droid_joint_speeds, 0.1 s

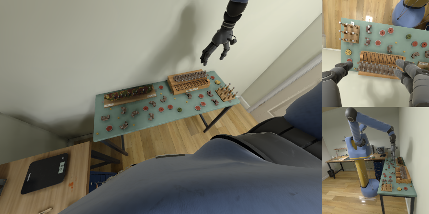R joints -27 130 14 113 -58 25 40, 647 -528 1109, 0 1 -100, -7 100 1, 115, tips 0 -72 177, 15 65 178, -15 65 178. Torso joints 730. Base. Head -16 57. Camera 122 -27 1532, 52 -15 -84, -27 -96 0

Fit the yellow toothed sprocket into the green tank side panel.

[-0.13, -0.06, -0.13, -0.17, 0.11, -0.06, -0.39, 0.37, 0.000, 0.028, 0.002, 0.000, -0.034, 0.002, 0.000, -0.034, 0.002, 0.000, 0.000, 0.000, 0.00, 0.00, 0.00]
